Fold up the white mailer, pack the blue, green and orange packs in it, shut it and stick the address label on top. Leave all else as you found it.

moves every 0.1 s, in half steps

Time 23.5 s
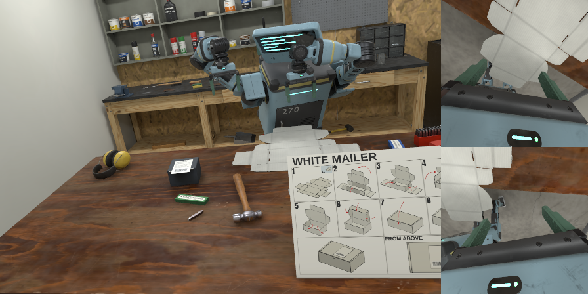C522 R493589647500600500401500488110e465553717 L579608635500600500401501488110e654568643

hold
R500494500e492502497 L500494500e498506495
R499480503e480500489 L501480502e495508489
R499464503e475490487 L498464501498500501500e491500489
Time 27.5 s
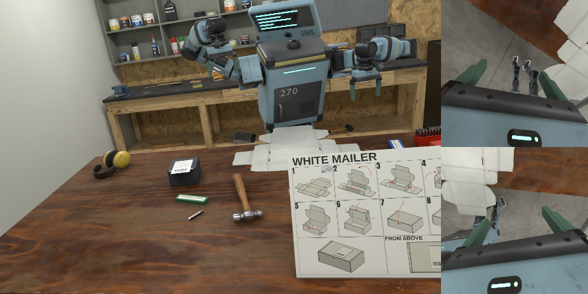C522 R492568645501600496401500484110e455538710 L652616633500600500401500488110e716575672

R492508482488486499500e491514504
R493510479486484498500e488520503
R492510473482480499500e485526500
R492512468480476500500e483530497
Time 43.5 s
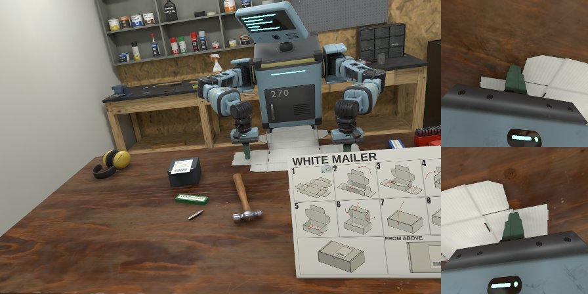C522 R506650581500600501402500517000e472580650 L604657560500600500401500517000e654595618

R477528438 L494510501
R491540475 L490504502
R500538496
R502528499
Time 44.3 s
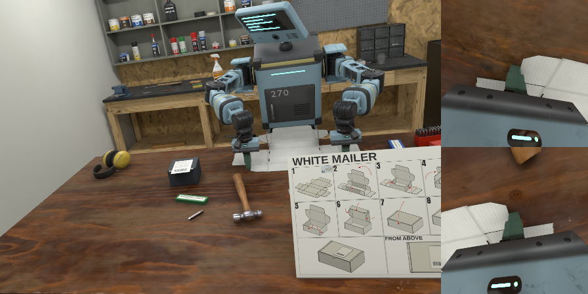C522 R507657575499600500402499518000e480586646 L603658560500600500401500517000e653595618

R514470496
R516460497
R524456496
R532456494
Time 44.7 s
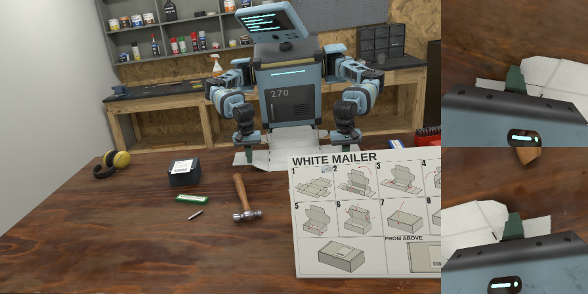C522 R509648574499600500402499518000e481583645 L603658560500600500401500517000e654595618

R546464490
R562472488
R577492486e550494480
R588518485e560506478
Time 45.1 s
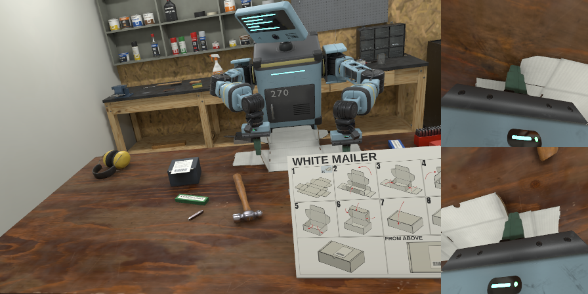C522 R519641573499600500402499518000e488579643 L604658560501600499401501517000e654595618

R577550486
R553550487
R532556494
R520556496499500498500
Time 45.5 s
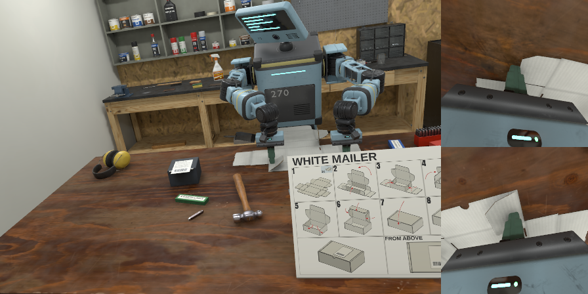C522 R532654570499600500402499517000e499585639 L604658560500600500401500517000e654595618

R507538497 L491504500
L487502501
R500514500 L486494502
L486480502
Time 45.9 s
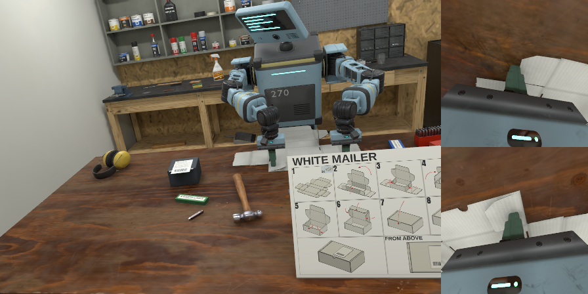C522 R533656570500600500402500517000e500587639 L603657560501600500401501517000e653595618

L481466502
L475460502
L467458504
L457458506
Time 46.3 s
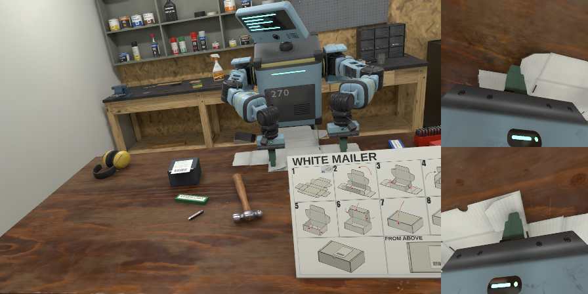C522 R533656570500600500402500517000e499587639 L601650560501600500401501516000e652591617

L443464510
L429476512
L417498515
L421514513
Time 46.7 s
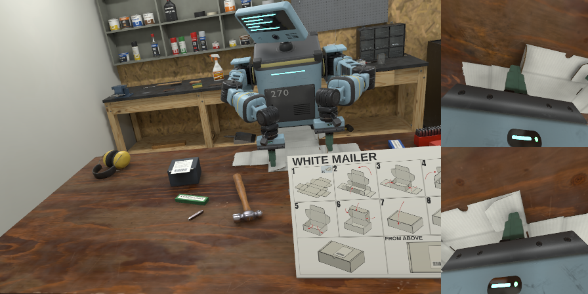C522 R533656570500600499402500518000e499587639 L586644563500600500401500517000e643588617

L434530510
L449548508
L467556504
L481556502
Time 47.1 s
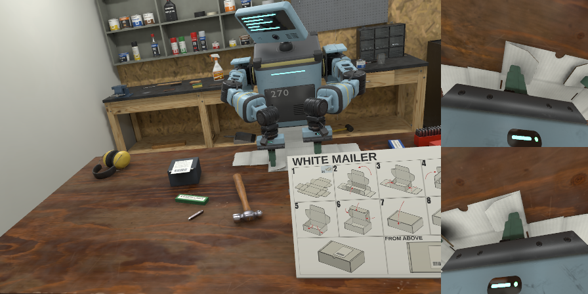C522 R533656570500600499402500518000e499587639 L576654565500600500401500517000e633593617

L493538499
hold
L499512498
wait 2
R479466503 L521464493
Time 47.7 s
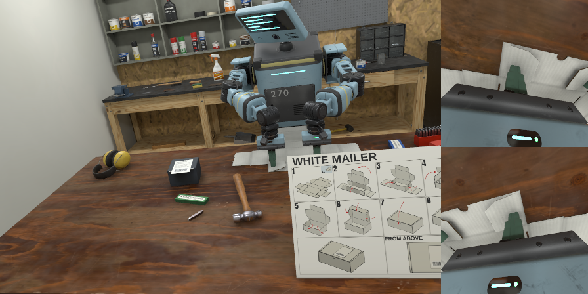C522 R533656570500600499402500518000e499587639 L576656565500600499401500517000e632595618

R461418506 L539416489
R467378504 L533378492
R485380511500500500540 L511382506500496500534
R461418530502500499540 L497426517502466499500
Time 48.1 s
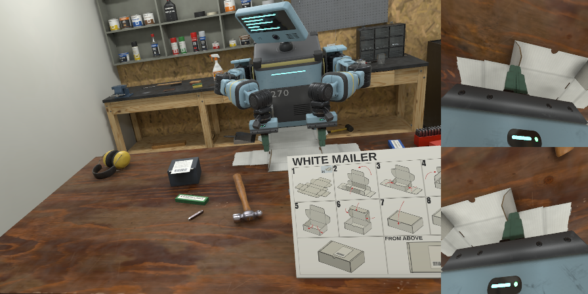C522 R527635572500600499402500518003e493576641 L581635564500600499401500516006e638584617

R423458554502500499540 L492476526502434499500
R401482568502498499540e388474559 L489502534502418499500
R398480572500498500528 L488500536500414500500
R404478574 L490500537501414502500
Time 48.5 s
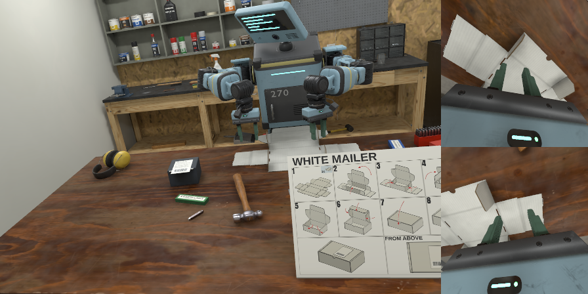C522 R508627584500600499401500517060e471569653 L579631570500600500407500462034e641582617

R412484568 L491504535501416502500
R444490540 L490502533501416502500
R478498514 L490502533502414499500
L491502535502414499500
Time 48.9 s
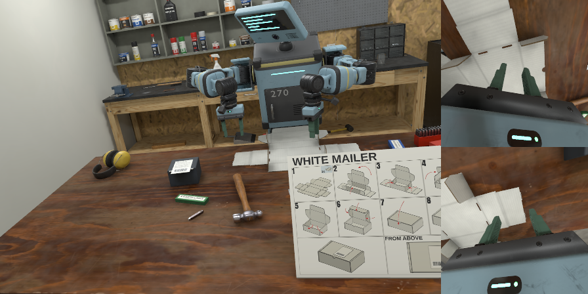C522 R496625593500600499401500517060e460569662 L577632578500600500448500415034e644583617

L491502535500414500500
L491500535501416502500e511494500
L489500535501416502500
L489500535500414500500
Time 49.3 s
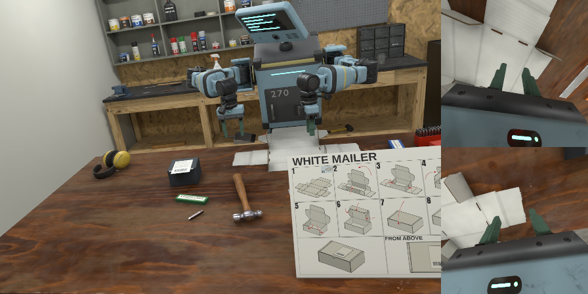C522 R496625593500600500401500517060e460569662 L575632585500600500507500400034e646582617

R500500500 L489500535502414499500
L491500535503414501500
L491502535501416502500
L491502535500416500500
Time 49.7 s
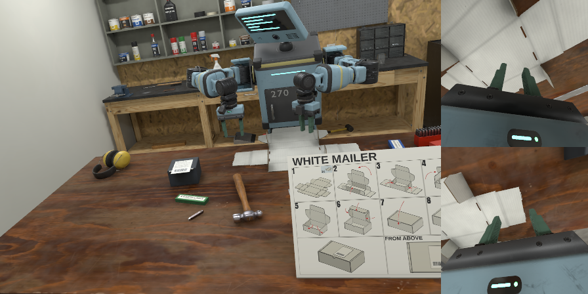C522 R496625593500600500401500517060e460569662 L573632593500600500565500424034e647583617

L489500535500414500500
L489500535500414500500
L490500533500420500500
L494500520502450499500
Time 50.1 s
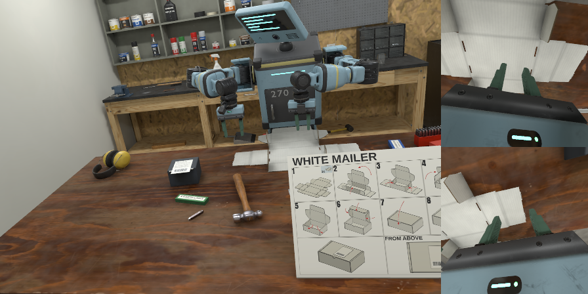C522 R496625593500600500401500517060e460569662 L571632600500600499597500476034e646583617

L497500508503482501500
L500502500
L502502499500500500500
hold
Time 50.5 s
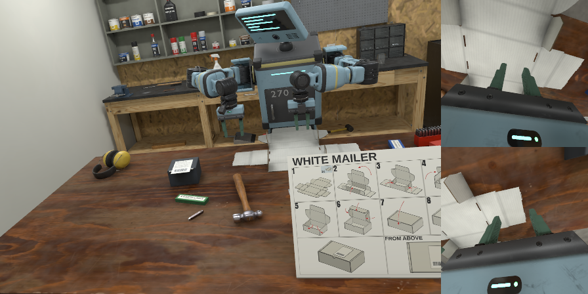C522 R496625593500600500401500517060e460569662 L571632601500600500599500484034e646583617

hold
B498497500
B495491500
L496500502 B492483499
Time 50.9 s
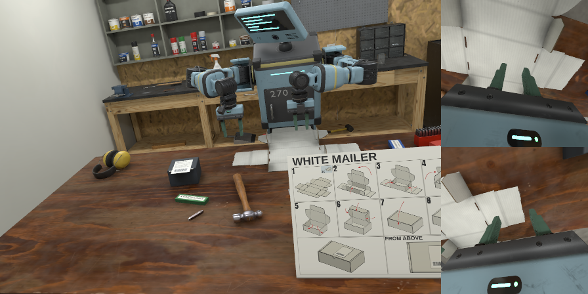C522 R494625594500600500401500517060e458569663 L569632603500600500599500484034e645583618

B489477499
B486472499
B484469499
B483466499
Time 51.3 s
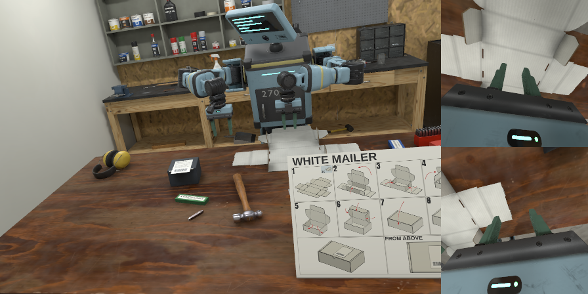C522 R482625603500600500401500517060e448569671 L557632611500600500599500483034e634583625

B482465499
B482466499
B483468498
B485471498
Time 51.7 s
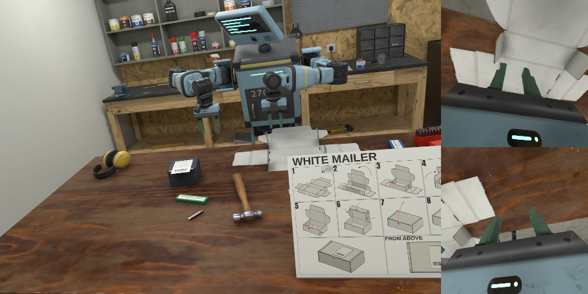C522 R468625614500600500402500518060e434569681 L543632621500600500598500483034e621583635

B488475499
B491480500
B493487500
B496494500
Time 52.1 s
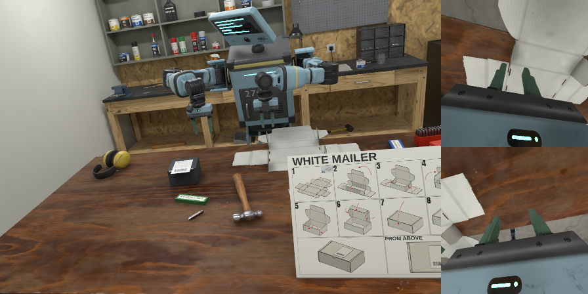C522 R461625619500600500402500518060e426569687 L536632626500600500598500483034e612583640

hold
hold
hold
hold
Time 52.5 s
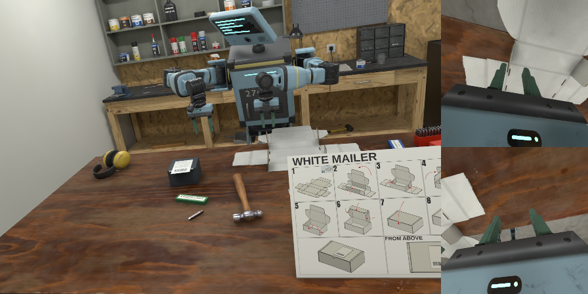C522 R462625618500600500402500518060e426569688 L537632626500600500598500483034e612583641

hold
hold
hold
hold
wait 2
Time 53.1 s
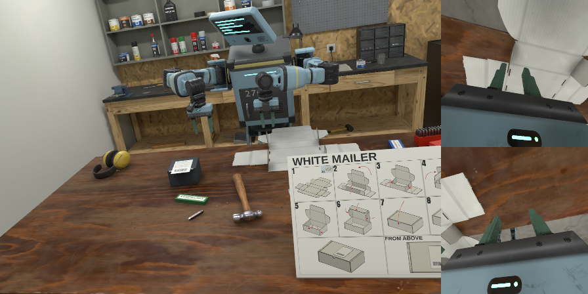C522 R462625619500600500402500518060e426569688 L537632626500600500598500483034e612583641

hold
hold
L498504501
L488522503500498500500
L480542504500496500500
